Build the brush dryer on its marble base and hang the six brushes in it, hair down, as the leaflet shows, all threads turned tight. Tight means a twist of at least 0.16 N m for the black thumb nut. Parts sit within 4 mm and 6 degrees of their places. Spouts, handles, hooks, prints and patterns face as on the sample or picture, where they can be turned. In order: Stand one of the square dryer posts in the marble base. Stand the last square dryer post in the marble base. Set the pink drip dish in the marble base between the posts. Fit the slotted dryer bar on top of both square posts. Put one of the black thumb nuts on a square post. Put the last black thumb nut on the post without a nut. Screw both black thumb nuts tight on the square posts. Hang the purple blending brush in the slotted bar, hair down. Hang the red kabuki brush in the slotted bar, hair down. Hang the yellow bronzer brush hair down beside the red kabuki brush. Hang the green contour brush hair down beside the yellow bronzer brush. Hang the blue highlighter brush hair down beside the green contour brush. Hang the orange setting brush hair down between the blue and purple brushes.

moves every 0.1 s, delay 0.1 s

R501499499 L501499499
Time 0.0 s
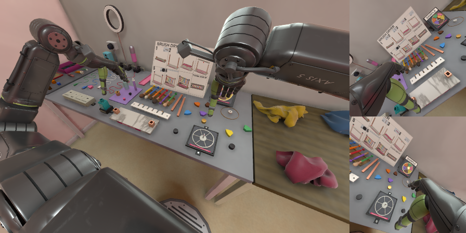C547 R532563321500600499549501587096t515488623i521606624m504606625r487607622l472604602e588524265 L434569356500600500451500413096t515512623i521394624m504394625r487393622l472396602e383568292 E529546

hold
Ri501500500r500489501l500498501
Ri502500500m501500500r500458494l502476507
Ri502500500m502500500r502437467l506446496
Rm502500500r503450448l507439468
Rr502478457l505462455
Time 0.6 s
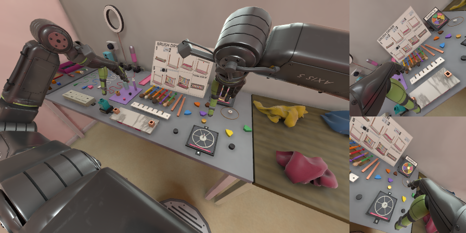C547 R532563321500600499549501587096t515488623i523605624m505606625r488561613l474576609e588524265 L434570356500600500451500413096t515512623i521394624m504394625r487393622l472396602e383568292 E529546

Rl501489465
Rl500501487
Rr500500498l501500496
R500497498r500500498l501500498 L500496499
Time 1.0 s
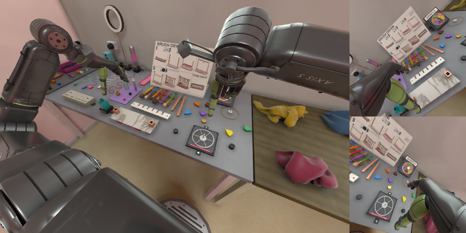C547 R532563321500600499549501587096t515488623i523606624m506606625r490540570l478538563e588524265 L434570356500600500451500413096t515512623i521394624m504394625r487393622l472396602e383568292 E529546

R500492498r500500498e498492501 L500491499e500494500
R500484499r500500498e499485501 L500484498e500486499
R501478499l500501499e499479501 L501478498e500480499
R501474499e498476500 L501473499e500476501
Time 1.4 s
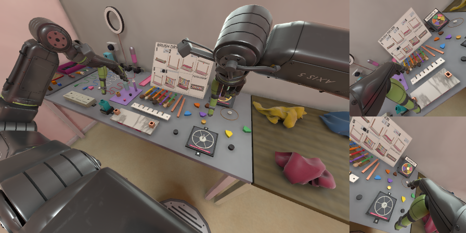C547 R532563321500600499549501587096t515488623i523606624m506606625r490539568l479538561e588523265 L434569356500600500451500413096t515512623i521394624m504394625r487393622l472396602e383567292 E529546

R501474499r500501499l500501499e498477500 L501473499e500477501
R500477499e498479501 L500477499e500480500
R500478498e498479501 L500478499e500480500
R500478498e499479501 L501478498e500480500
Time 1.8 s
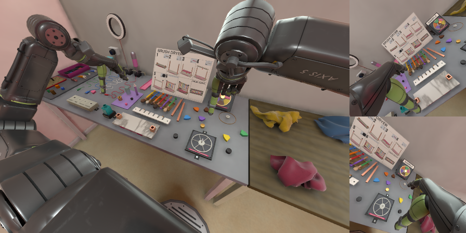C547 R532561321500600499549501587096t515488623i523606624m506606625r490540566l479539560e587522264 L434568356500600500451500413096t515512623i521394624m504394625r487393622l472396602e383566293 E529546

R501478498e499479501 L501478498e500480499
R501478499e499479501 L501478498e500480499
R501479499e499479501 L500478499e500480499
R500479498e499478501 L500478499e500480499
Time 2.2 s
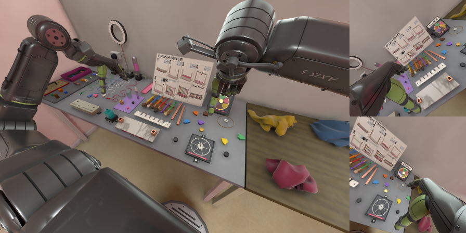C547 R532561321500600499549501587096t515488623i523606624m506606625r490540566l479539560e587522264 L434568356500600500451500413096t515512623i521394624m504394625r487393622l472396602e383566293 E529546

R500481498e499479501 L500481498e500481498
R500487498e499485502 L501487498e499487497
hold
hold
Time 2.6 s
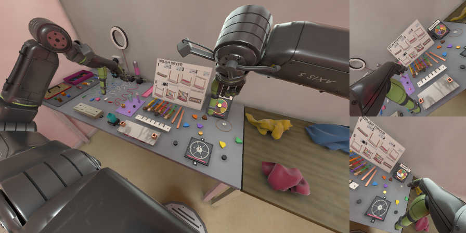C547 R532563321500600499549501587096t515488623i523606624m506606625r490540566l479539560e588525265 L434570356500600500451500413096t515512623i521394624m504394625r487393622l472396602e383569292 E529546

hold
hold
hold
hold
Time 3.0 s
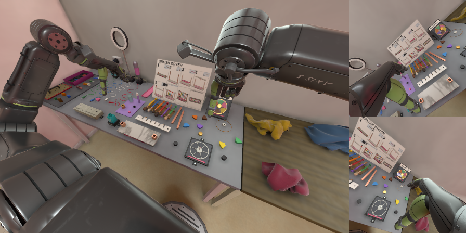C547 R532563320500600499549501587096t515488623i523606624m506606625r490540566l479539560e588525264 L434570356500600500451500413096t515512623i521394624m504394625r487393622l472396602e383569292 E529546

B500502499
B500506498
B499511497
B499515495
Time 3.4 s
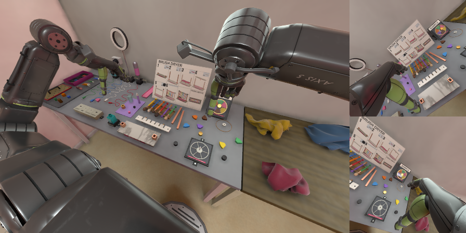C547 R531563321500600499549501587096t515488623i523606624m506606625r490540566l479539560e587524265 L434569356500600500451500413096t515512623i521394624m504394625r487393622l472396602e382568292 E529546

B499519494
B499522493
B499526492
L501498498 B499530490
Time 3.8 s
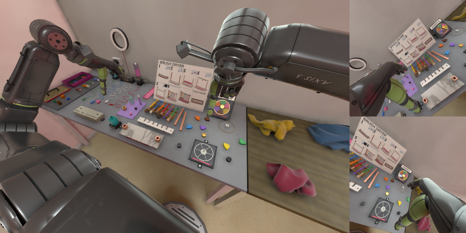C547 R531563321500600499549501587096t515488623i523606624m506606625r490540566l479539560e587524265 L434570356500600500451500413096t515512623i521394624m504394625r487393622l472396602e382569292 E529546

R501499499 B499533489
B499536488
B498540487
B498544486
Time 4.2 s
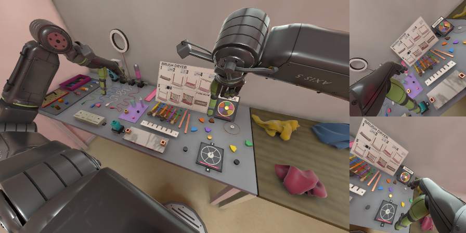C547 R531563321500600499549501587096t515488623i523606624m506606625r490540566l479539560e587524265 L434570356500600500451500413096t515512623i521394624m504394625r487393622l472396602e382569292 E529546

B498546486
B499548485
B498551484
B498553483
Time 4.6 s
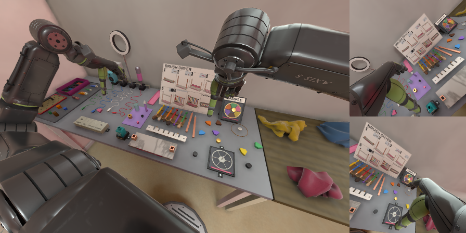C547 R532563321500600499549501587096t515488623i523606624m506606625r490540566l479539560e587524265 L434570356500600500451500413096t515512623i521394624m504394625r487393622l472396602e382569292 E529546

B498555482
B498556481
B498558481
B498559481
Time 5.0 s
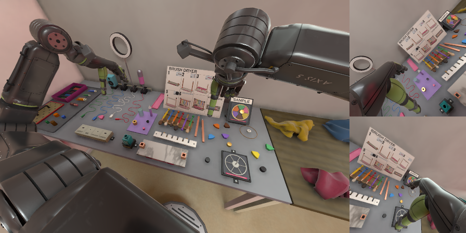C547 R532563321500600499549501587096t515488623i523606624m506606625r490540566l479539560e590524264 L434570356500600500451500413096t515512623i521394624m504394625r487393622l472396602e385568290 E529546

B498560481
B498561481
B498561481
B498561480
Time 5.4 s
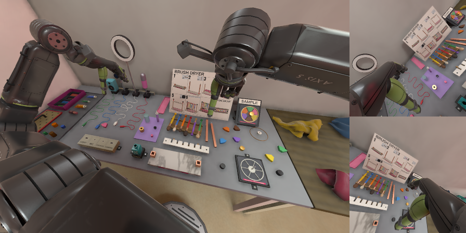C547 R532563321500600499549501587096t515488623i523606624m506606625r490540566l479539560e590525264 L434570356500600500451500413096t515512623i521394624m504394625r487393622l472396602e385568290 E529546

B498560480
B498560480
B498559481
B498558481
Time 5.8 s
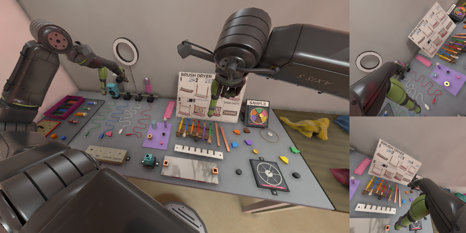C547 R532563321500600499549501587096t515488623i523606624m506606625r490540566l479539560e588525264 L434570356500600500451500413096t515512623i521394624m504394625r487393622l472396602e383568292 E529546

B499557482
B499555483
B498553483
B498551483
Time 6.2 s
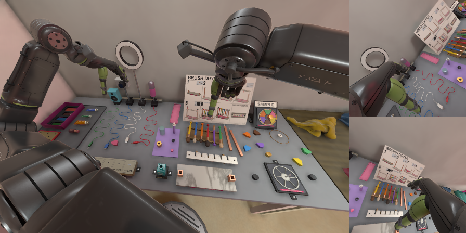C547 R532563321500600499549501587096t515488623i523606624m506606625r490540566l479539560e588525264 L435570356500600500451500413096t515512623i521394624m504394625r487393622l472396602e383568292 E529546

B498549484
B498546486
B498543486
B499540487
